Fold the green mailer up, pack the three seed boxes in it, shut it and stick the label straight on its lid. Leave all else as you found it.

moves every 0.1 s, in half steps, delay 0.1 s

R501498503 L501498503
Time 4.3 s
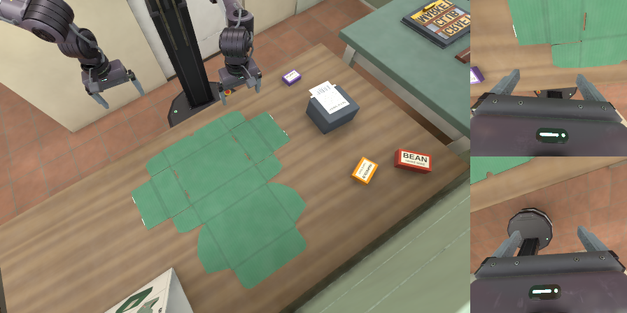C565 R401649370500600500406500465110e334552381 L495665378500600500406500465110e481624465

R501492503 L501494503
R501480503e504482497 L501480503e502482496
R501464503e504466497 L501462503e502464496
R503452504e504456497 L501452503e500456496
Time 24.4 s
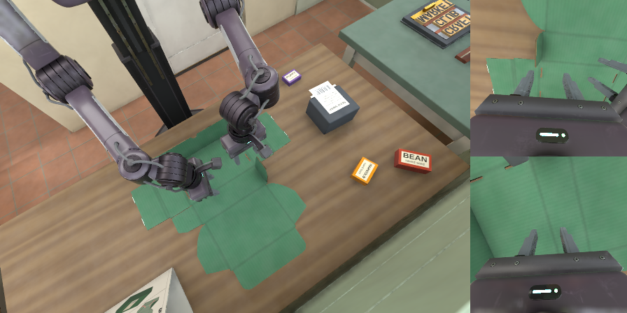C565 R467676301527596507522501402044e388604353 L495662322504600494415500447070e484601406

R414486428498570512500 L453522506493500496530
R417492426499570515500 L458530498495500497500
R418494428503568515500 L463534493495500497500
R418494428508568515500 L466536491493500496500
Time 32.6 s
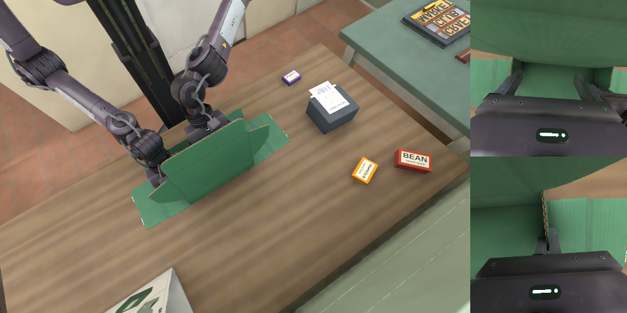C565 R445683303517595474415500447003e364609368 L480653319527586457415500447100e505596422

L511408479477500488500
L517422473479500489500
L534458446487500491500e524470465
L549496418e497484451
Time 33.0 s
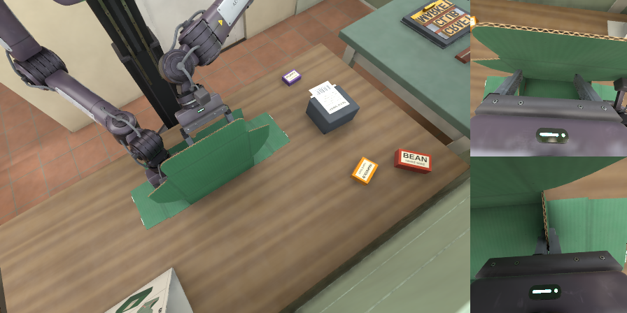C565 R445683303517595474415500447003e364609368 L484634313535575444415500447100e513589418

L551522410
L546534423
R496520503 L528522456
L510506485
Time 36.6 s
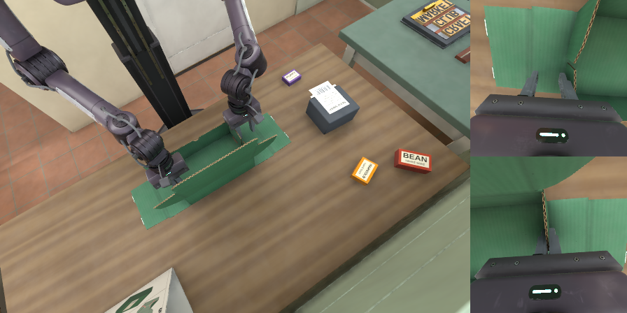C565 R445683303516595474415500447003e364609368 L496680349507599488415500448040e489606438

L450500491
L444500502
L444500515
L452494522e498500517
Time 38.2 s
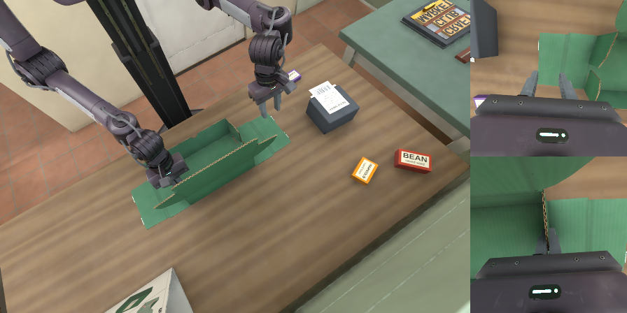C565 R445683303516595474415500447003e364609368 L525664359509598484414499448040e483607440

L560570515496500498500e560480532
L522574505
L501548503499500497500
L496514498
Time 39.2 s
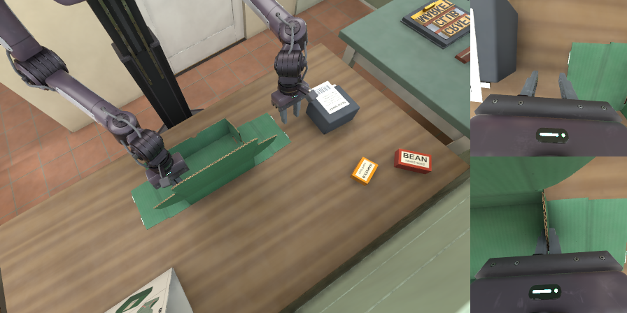C565 R445683303516595474415500447003e364609368 L536679362511598482414500448040e492604445

hold
hold
hold
L499516497
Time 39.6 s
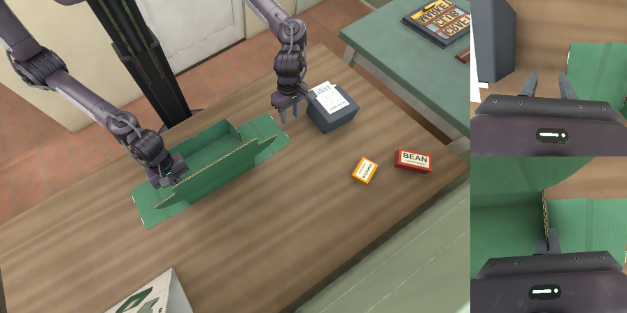C565 R445683303516595474415500447003e364609368 L536679362511598482414500448040e492604445

L500530496
L497528496
L491516495
L481506490
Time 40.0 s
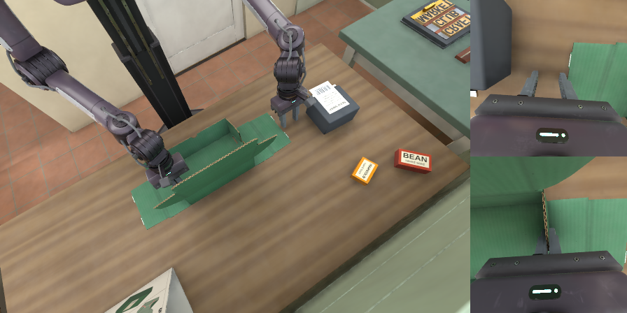C565 R445683303516595474415500447003e364609368 L535684361511598483414500448040e493604444

L472500485
L477488488
L482472490
R497520505504500502500 L480462487
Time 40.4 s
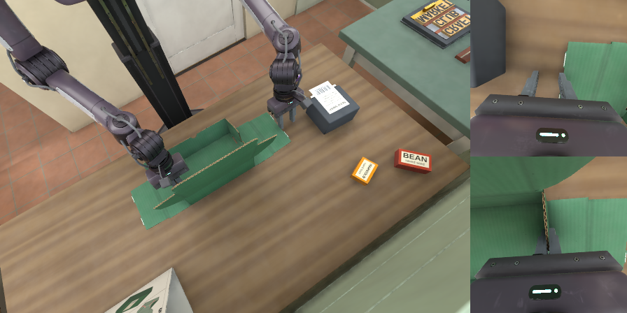C565 R445683303516595474415500447003e364609368 L533681360512598483415501448038e491604444

L476460485
L471458482
L471464482
L496488495
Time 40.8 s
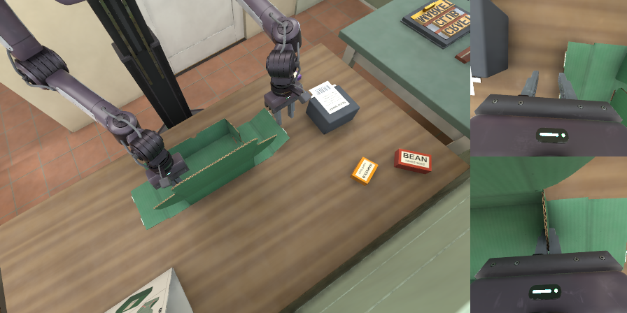C565 R445683303516595474415500447003e364609368 L530673358512598483415501448039e488606443

L523514512
L533536518
R495520504 L528544515
L514530508
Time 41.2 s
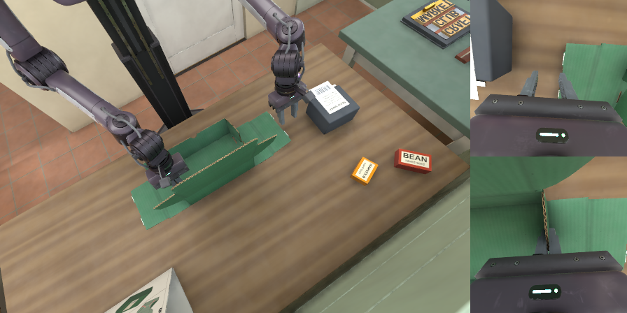C565 R445683303516595474415500447003e364609368 L535679361510598483414500448040e491604444

L504508502
hold
hold
hold
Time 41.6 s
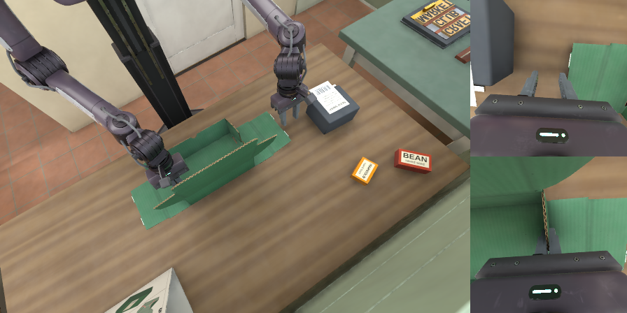C565 R445683303516595474415500447003e364609368 L536680361511598482414500448040e492604444

hold
L495512497
L488524493
L484516491497500505500
L482498490493500510500
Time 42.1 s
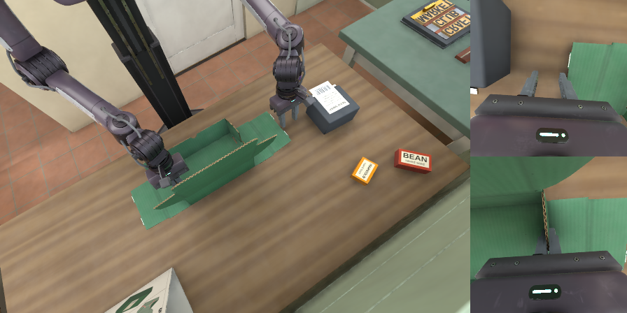C565 R445683303516595474415500447003e364609368 L534684361510598482414499448040e491604444

L478472486485500515500
L471458482481500519500
L460474474479500518500
L449502468480500516500
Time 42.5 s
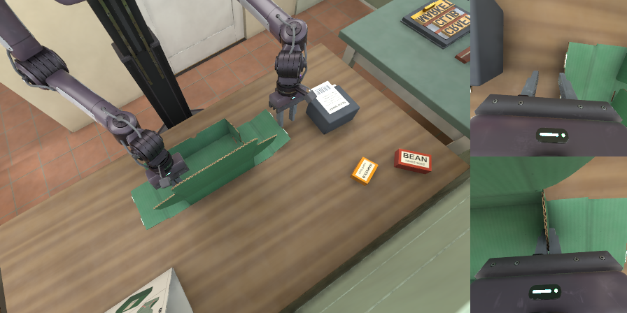C565 R445683303516595474415500448003e365609368 L531677359500596471416484448038e487606443

L439520462483500511500
L431526460484500509500
R509520512503492499504 L434510462478498511500
R516520516504490497504 L442490464472496514500
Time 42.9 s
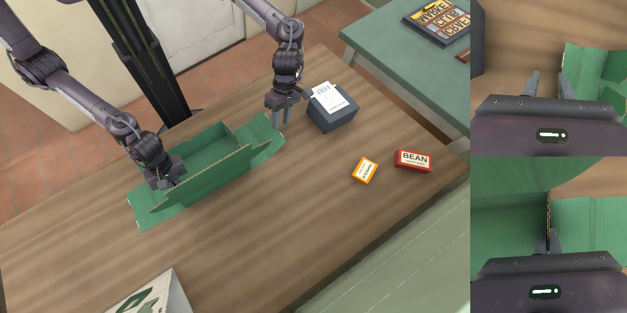C565 R442683301513595473413498451006e364609367 L525677354495591459418473449037e482607445

L466472470469492511500
R504520509503494499504 L476458478471492507500
L468460476474492506500
L461464472476490507500
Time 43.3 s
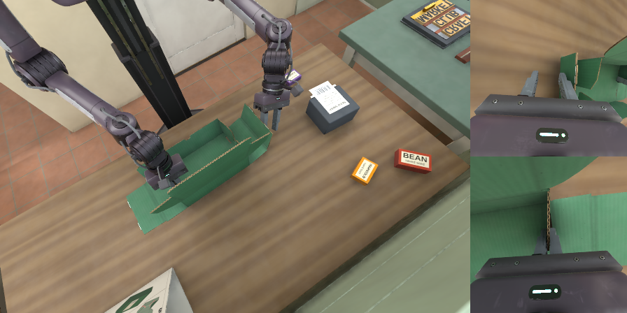C565 R444683302515595474414499449005e365609368 L516671347491579440423456454039e473608448

L452472467478492506500
R502520508 L447482464485494503500
L443492462488494501500
L441498461491496500500
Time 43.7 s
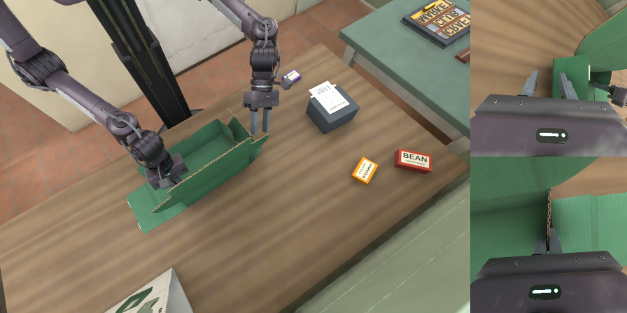C565 R444683302515595473414499449005e365609367 L506665340493569428427447456040e463608450

L439506462496498498500
L443514467504500497500
L465518481
L489518499
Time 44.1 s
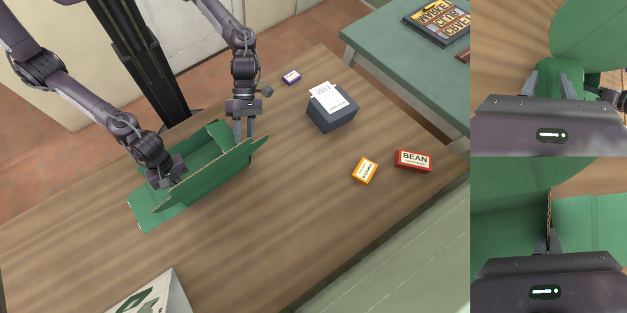C565 R444683302515595474414499449005e365609367 L494665332495567426428446457040e457608448

hold
hold
R501500498500500500500 L495516502
hold
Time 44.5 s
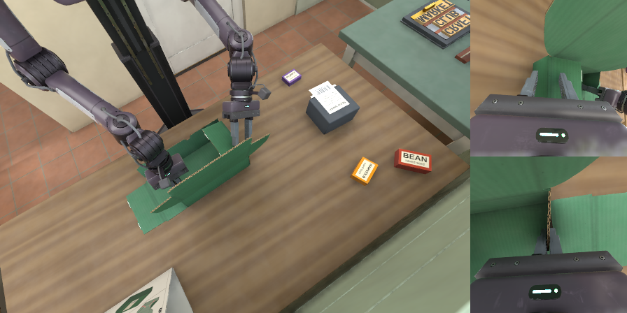C565 R444683302514595473414499449005e365609367 L494665332495566425428446457040e457608448

hold
hold
hold
R499500502500500500500
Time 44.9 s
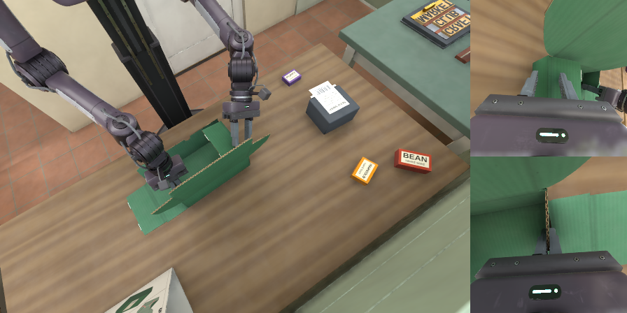C565 R444683301514595474414499450004e365609367 L494665332494566425428446457040e457608448

hold
R501500503500498500504
hold
R500500500500500500500
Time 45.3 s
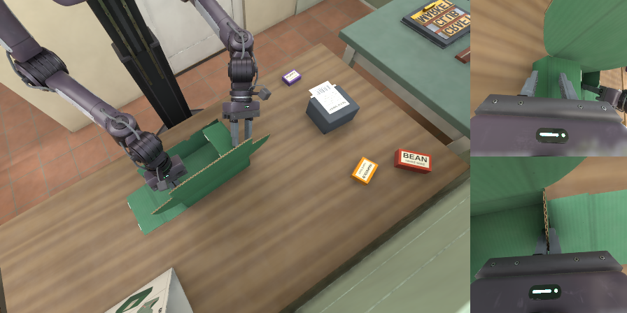C565 R443683301515595474413500450003e365609368 L494665332494566425428446457040e457608448

hold
hold
hold
R500500500500500500537
hold
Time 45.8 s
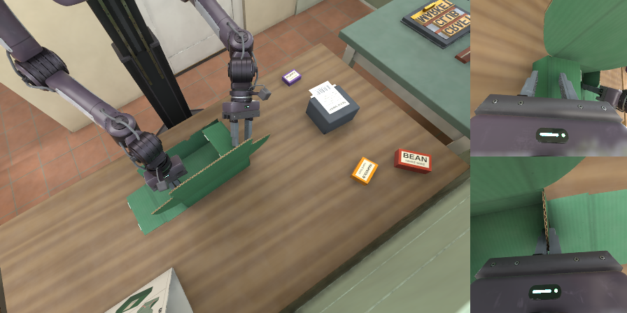C565 R443683301515595474413500451003e365609368 L494665332494566425428446457040e457608448

hold
hold
hold
hold
hold
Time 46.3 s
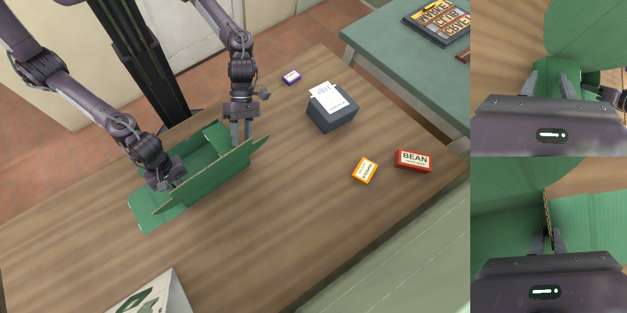C565 R443683301514595474413500451031e365609368 L494665332494566425428446457040e457608448

hold
R499500502
R502502505500496500500
R505504512502492501500
